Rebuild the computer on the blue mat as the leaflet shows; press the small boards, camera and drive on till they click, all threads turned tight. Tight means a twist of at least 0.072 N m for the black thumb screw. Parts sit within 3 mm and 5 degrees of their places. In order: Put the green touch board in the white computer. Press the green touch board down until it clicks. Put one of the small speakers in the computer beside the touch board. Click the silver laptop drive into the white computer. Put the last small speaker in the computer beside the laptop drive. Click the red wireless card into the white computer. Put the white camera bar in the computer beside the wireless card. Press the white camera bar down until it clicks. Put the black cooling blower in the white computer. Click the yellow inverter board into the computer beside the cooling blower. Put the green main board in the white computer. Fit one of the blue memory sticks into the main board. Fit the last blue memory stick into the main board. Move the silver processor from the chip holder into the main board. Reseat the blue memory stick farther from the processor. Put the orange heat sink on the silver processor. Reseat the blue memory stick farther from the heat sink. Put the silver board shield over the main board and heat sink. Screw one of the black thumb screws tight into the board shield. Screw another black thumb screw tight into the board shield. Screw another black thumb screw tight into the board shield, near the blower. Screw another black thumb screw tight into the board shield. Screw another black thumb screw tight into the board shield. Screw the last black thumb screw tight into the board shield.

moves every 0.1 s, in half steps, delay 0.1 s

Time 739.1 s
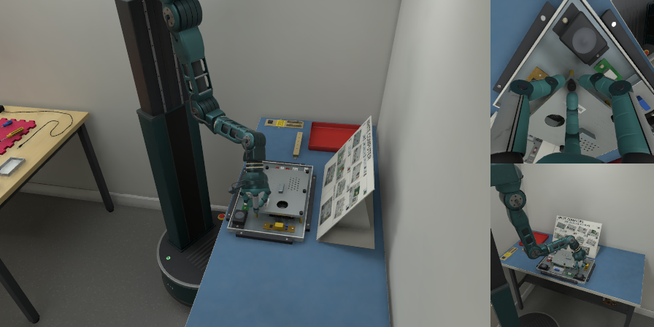C538 R501746498499600501490499599023t500480652i517510652m484510652e457683564

R500500500497462497500t500504500i496497500m504498500
R500500500499492498500t500506500i495497500m504497500
R500500500500516500500t500503499i497498499m502499499
R500500500500552500500t500506497i493496496m507496496
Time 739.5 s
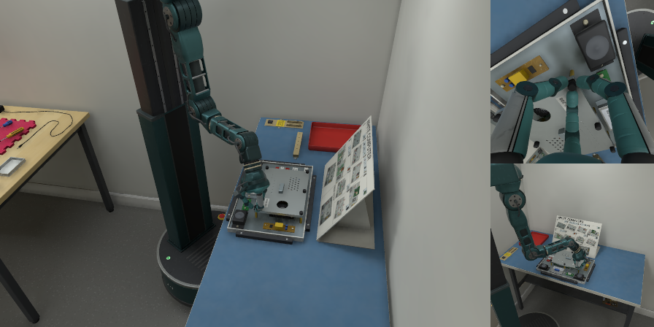C538 R501746498500600500467500594013t500485653i513508653m488507652e454684566

R500500500500584500500t500510495i487493493m513492493
R502500499500606500500t500513494i485491491m516491491
R502500499500616500500
R502498499500620500500
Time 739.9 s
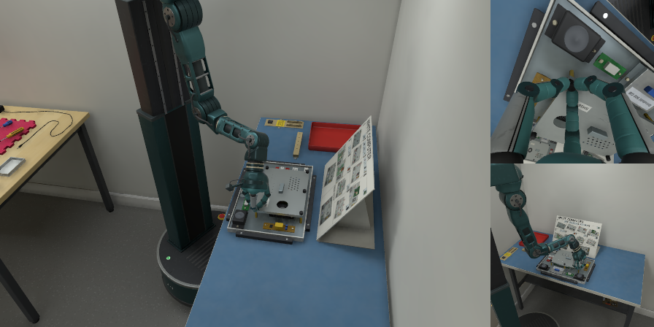C538 R501746498500600501527499596008t500487652i510506651m490506651e459683563

R500498500500622500500t500511495i488493493m513493493
R500500500501622502500t500505498i494497497m506497497
R500500500501618502500t500499500i501500500m500500499
R500498500501554502500m499500500
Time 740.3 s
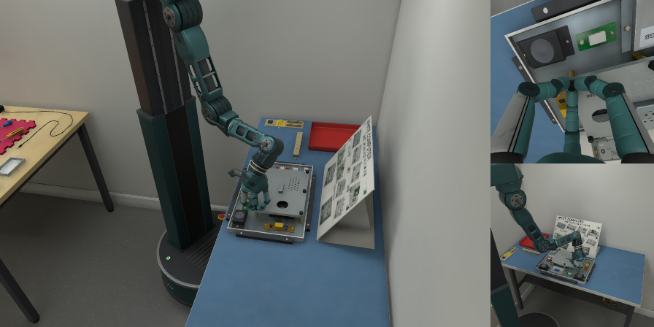C538 R501746498501600500590499543008t500487652i510506651m490506652e469679553

R500500500501460502500t500498500i501501500m499501500
R500500500500398500500t500498500i501501500m498501500
R498500501500380500500t500496500i503502500m497502500
R498500501500378500500i504502500m496502500
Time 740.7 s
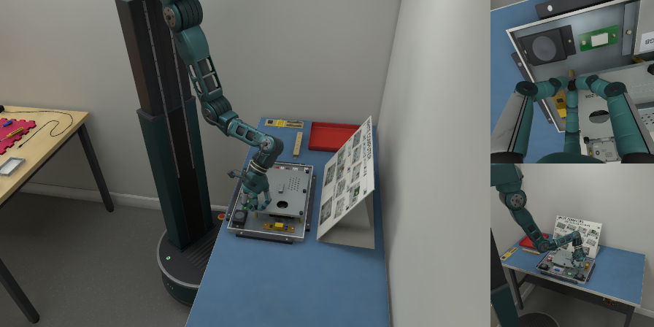C538 R502746498500600501575500566013t500484652i513507652m488507652e469679554

R500500500499378498500
R499500498499382498500t500498500m497502501
R499500498499388498500i502501501
R499498498497408497500t500505500i497498501m502499501
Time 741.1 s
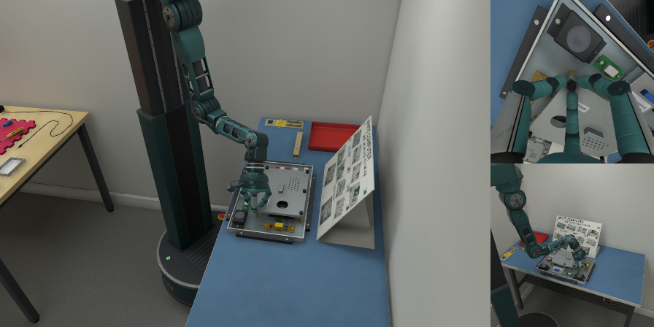C538 R501746498499600501501499600020t500481652i516509652m485509652e458683563

R500498500497442497500t500505500
R502500499i496498500m504498500
R502500499500500500500i498499499m501499499
R500502500500530500500t500505498i493496497m506496497
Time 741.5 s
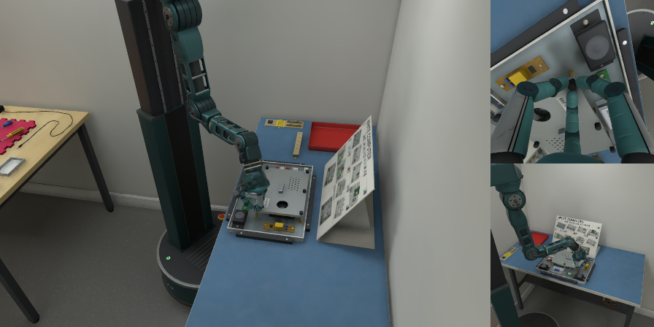C538 R501746498500600500466500594013t500485652i513507653m487507652e454684566

R501500502500566500500t500509496i488493494m511493494
R501500502500594500500t500512494i484491491m515491491
R500500500500612500500t500512494i486492491
R500500500500620500500m513492492
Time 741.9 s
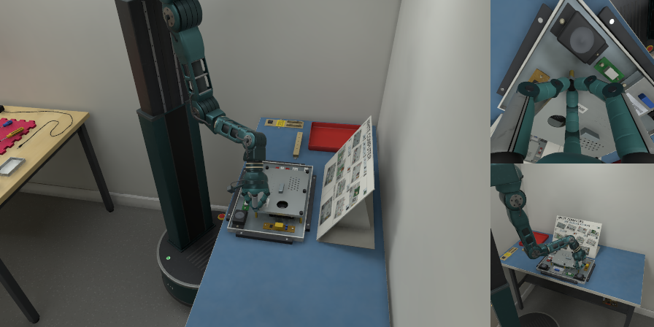C538 R501746498500600501514499599008t500487652i510506651m490506651e457683564

R502498499500622500500
R502498499501622502500t500508496i491495494m509494494
R502498499501620502500t500502499i497498499m503498499
R500498500501600502500t500499500i501500500m499500500
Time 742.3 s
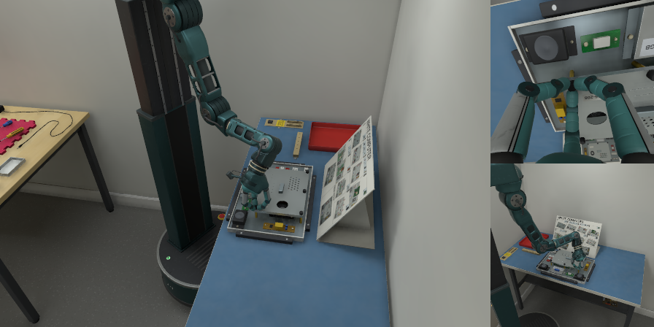C538 R501746498501600500584499554008t500487652i510506651m489506651e468680555

R500498500501516502500t500499500m499501500
R500500500500432500500t500498500i501501500m498501500
R501500502500386500500t500498500i501501500m498501500
R498500501500380500500t500496500i503502500m497502500
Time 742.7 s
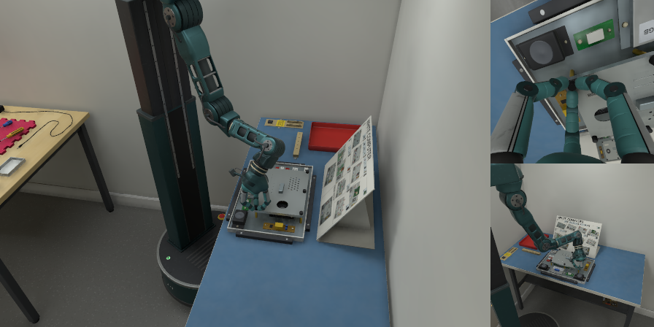C538 R502746498500600500583500556012t500485652i512507652m488507651e470678552

R498500501500378500500
R500500500499380498500i503502500m498501500
R502500499499384498500t500498500i503502500m498501501
R499500498499392498500t500501501i500500501
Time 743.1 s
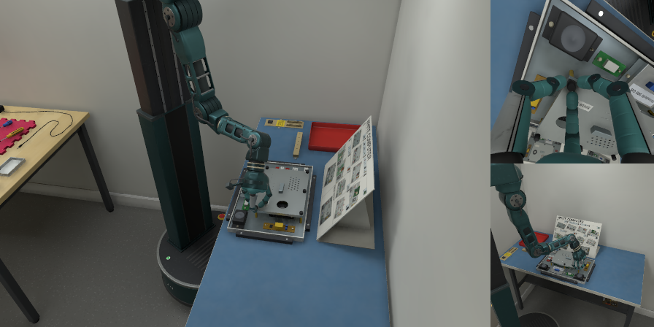C538 R501746499499600501512499599019t500481652i515509652m485509651e460683562

R499498498497422497500t500504501i497498501m502499501
R499498498497454497500m503498501
R502500499500480497500t500505500i495497500
Rt500502499i498499499m501499499
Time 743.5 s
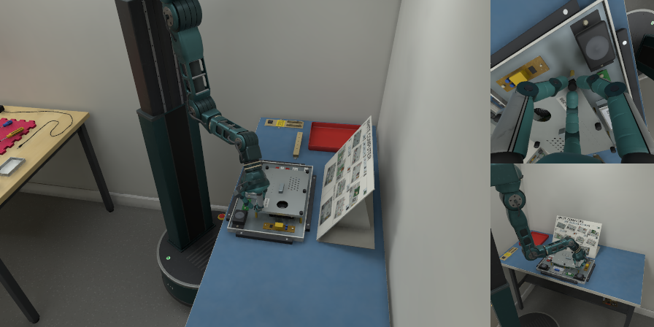C538 R501746498500600499464500593015t500485653i513508653m486508653e454684566

Rt500506497i493496496m506496496
Rt500508496i490494494m509495495
R500500500500502500500
R500500500500508500500t500508496i489493494m510494495
R501500502500516500500
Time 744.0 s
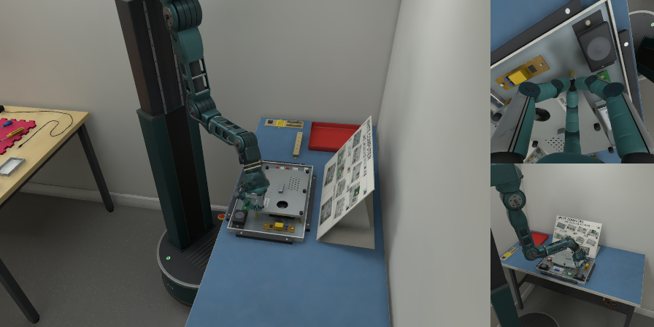C538 R501746498500600500464500593008t500488651i511506652m489506651e454684566

R500500503500544500500
R500500503501578502500
R501500502501604502500t500509496i488493494
R501500502501616502500t500510495i487492492m511493493
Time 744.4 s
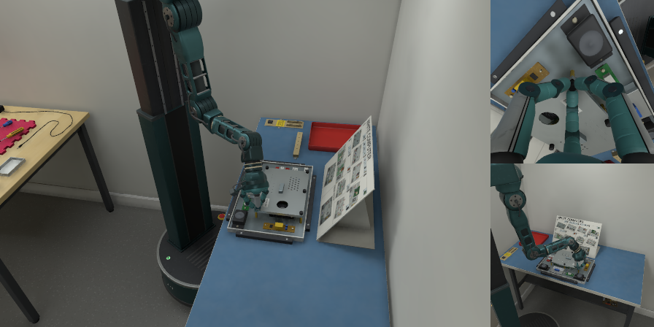C538 R501746498500600500493500600008t500488652i511506652m489506651e456683565

R501500502498620501500t500511494i485491491m513493492
R501500502498622501500t500512494m514492492
R501500502501622502500t500506497i492495496m507496496
R501500502503622500500t500499500i500500501m500500501
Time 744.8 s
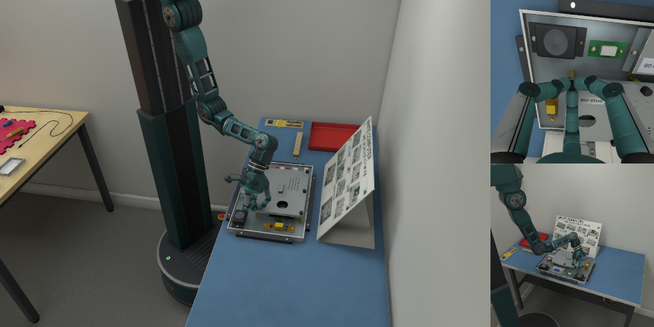C538 R501746498501600500569500572007t500488651i510506652m490506651e466680557

R500498500501572502500i501501500m499501500
R500500500501480502500t500498500i502501500m499501500
R501502502501410502500t500498500i502501499m498501499
R500500503500382500500t500498500i502501500m497502500
